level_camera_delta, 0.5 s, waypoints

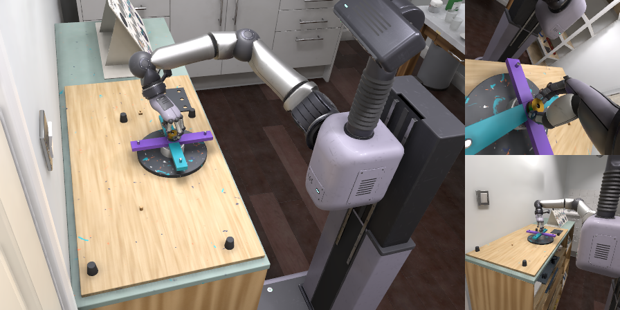R -93 809 961, 2 100 -1, 74 -2 -68, 21, tips 13 23 104, 20 57 105, 6 57 105, -8 36 47. Base. Camera 898, 6 67 74, 100 -9 0

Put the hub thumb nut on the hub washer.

R500500500501591500485t503523492i499490497m499487495r500499501 B500500500
